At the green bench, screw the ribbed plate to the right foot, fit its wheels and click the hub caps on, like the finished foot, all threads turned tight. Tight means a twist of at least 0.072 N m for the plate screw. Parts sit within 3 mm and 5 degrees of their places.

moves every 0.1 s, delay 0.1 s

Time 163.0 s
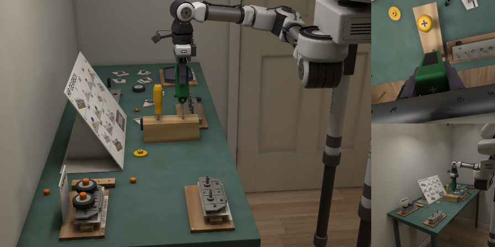C525 R497647658498600500490500599042e584605681

R499505500
R499505499
R499505499
R499505500
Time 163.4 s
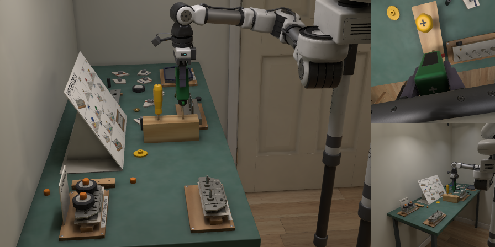C525 R497649658498600500490500599042e584606681

R499505500
R500505500
R500505500
R500505500
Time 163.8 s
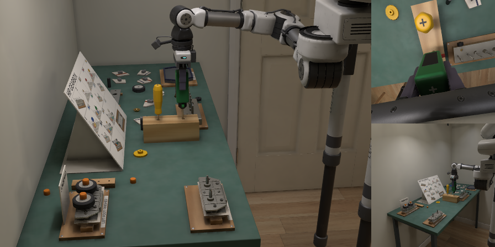C525 R497652657498600500490500599042e584608681

R499505500
R499505500
R499505500
R500505500
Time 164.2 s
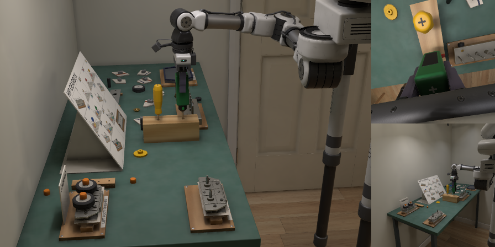C525 R497654658498600500490500600042e585609681

R500504500
hold
hold
R499501500500500501514
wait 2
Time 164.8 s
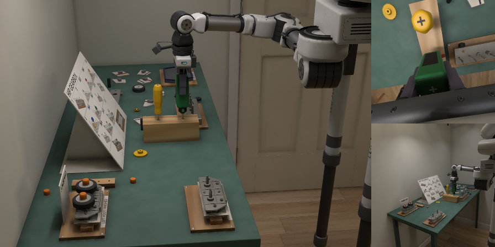C525 R497656658497600500490500599042e585610682

hold
hold
R500500500500500500500
R500499500e502494500
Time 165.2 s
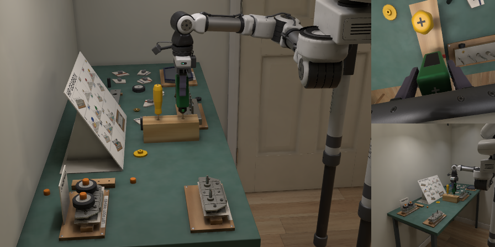C525 R497656658497600500490500599056e585610682

R500493500e499492499
R501485500
R500476500
R499468500
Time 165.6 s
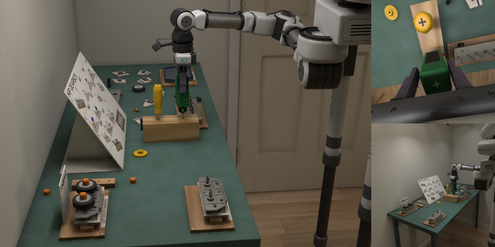C525 R497652657497600500490500599056e585608681

R496460503500501501500e495479497
R491455506500503502500e494476496
R483460512500507505500e493480496
R476470515500511508518e493490497
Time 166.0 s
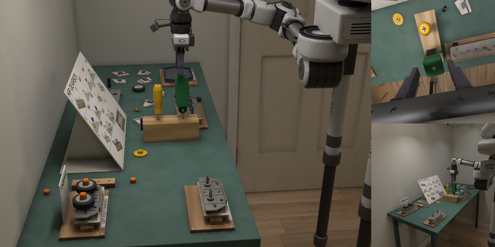C525 R494636659495600500493500600056e583601680

R473484517500513511500e497498499
R474494516500514512500e499502500
R477504516501514511500e500505501
R478511516502514511500e502509502
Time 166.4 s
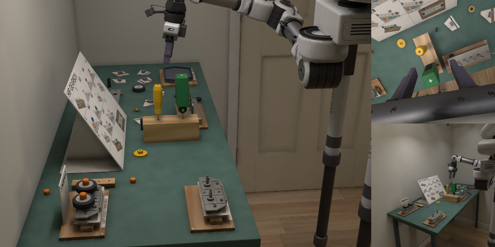C525 R484630666481598502511500599072e581598680

R477518515502514511500e503513503
R477523515503514512500
R476530516503514511500
R477535516503513510500
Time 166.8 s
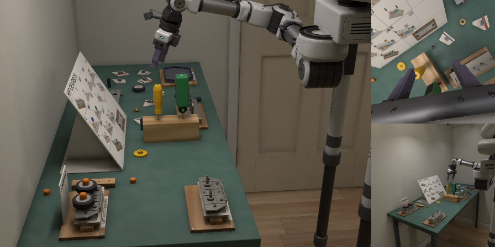C525 R475637672467594511530500595074e581603680

R480535514503510507500e496518501
R485530511503506505500e495512500
R490522507502503503500e496511500
R494515505501502502500e497509500
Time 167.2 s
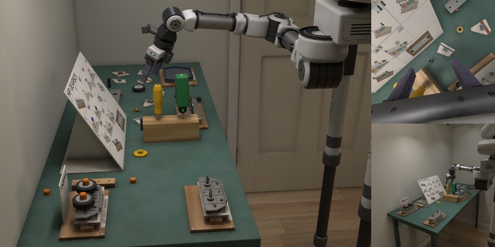C525 R468651677460590518542500591074e580610681

R497508502
R499503501
hold
hold
B500499500
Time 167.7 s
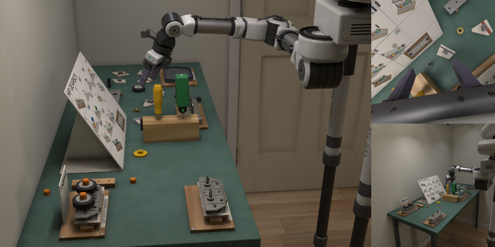C525 R466653678460589519543500590074e579612681

B502496500
B504491500
B507486500
B509481500
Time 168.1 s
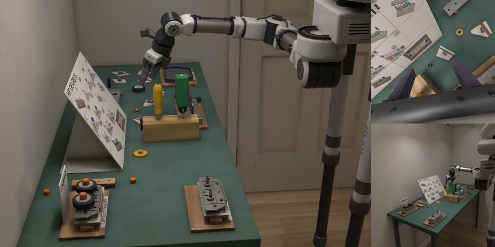C525 R465653680460589519543500590074e578612682

B511476500
B512472500
B514468500
B516465500
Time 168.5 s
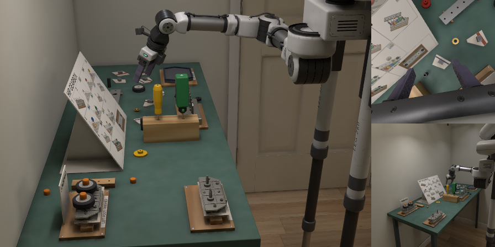C525 R460653690460589519543500590074e573612691

B517462500
B518459500
B519457499
B520455499
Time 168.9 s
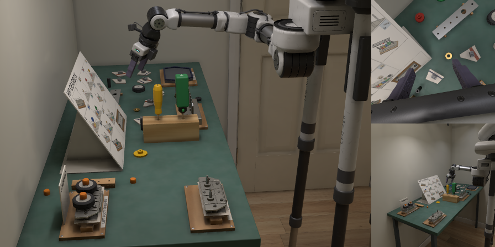C525 R452653705460589519543500590074e566612706

B521454500
B521453500
B521453500
B521453500
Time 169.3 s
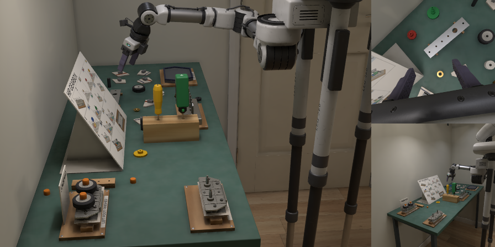C525 R442653723460589519543500590074e556612723

B521454500
B520456500
B519459500
B517461500
